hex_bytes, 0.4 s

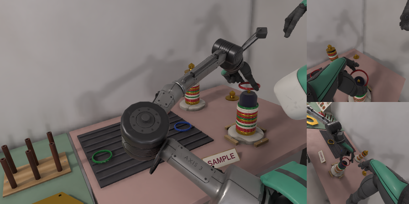R 446 142 713, 1 100 0, -81 1 58, 96, tips 15 -12 123, 21 106 124, 4 106 125, -13 107 122, -28 104 102. L 299 298 756, 56 82 9, 6 7 -100, 66, tips 18 -12 126, 23 -97 127, 2 -89 126, -10 -40 66, -21 -39 59. Base. Camera 507, -4 41 91, 100 9 0

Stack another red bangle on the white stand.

80080080080080080000080080080080080080080080080080080080080080080079980689B800800800777800800800800800800800800800800800800800800800800800800
